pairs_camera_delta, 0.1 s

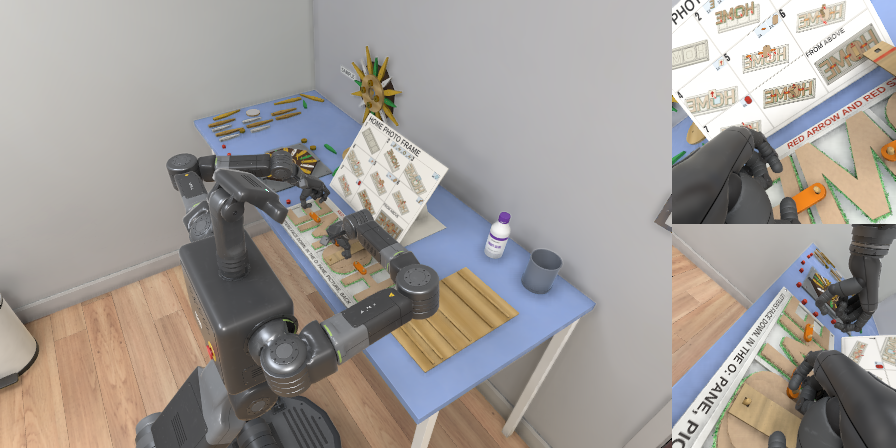R 10 84 1436, 6 71 70, -50 -58 64, 30, tips 16 16 107, 16 78 107, 6 44 74, -10 40 66, -21 39 59. L -73 -65 1573, 3 79 62, -83 36 -43, 17, tips 17 -25 106, 17 -69 108, 6 -44 74, -10 -40 66, -22 -39 59. Base. Camera 1068, 0 -75 -66

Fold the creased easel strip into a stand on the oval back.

R: position x=+0 y=-14 z=-14 rotation rx=-0.1 ry=+0.0 rz=+0.0 grip=+1 thumb thumb_x=+0 thumb_y=+0 thumb_z=+0 index index_x=+0 index_y=+0 index_z=+0 middle middle_x=+0 middle_y=+0 middle_z=+0 little little_x=+0 little_y=+0 little_z=+0 | L: position x=+0 y=+0 z=+0 rotation rx=+0.1 ry=+0.0 rz=+0.0 grip=+1 thumb thumb_x=+0 thumb_y=+0 thumb_z=+0 index index_x=+0 index_y=+0 index_z=+0 middle middle_x=+0 middle_y=+0 middle_z=+0 ring ring_x=+0 ring_y=+0 ring_z=+0 little little_x=+0 little_y=+0 little_z=+0 | base forward=+0 left=+0 turn_left=+0.0
